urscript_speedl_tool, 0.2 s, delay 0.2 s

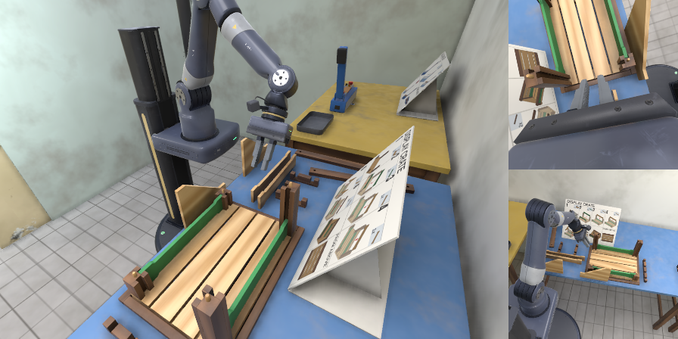R 5 358 557, -30 85 -44, -86 -4 51, 19. Base. Camera 1293, -2 56 83, 100 3 0

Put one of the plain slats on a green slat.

speedl(in_tool([-0.242, 0.011, -0.028, 0.09, 0.08, 0.00]), a=5)
rq_move(210)
set_base([0.000, 0.000, 0.00])
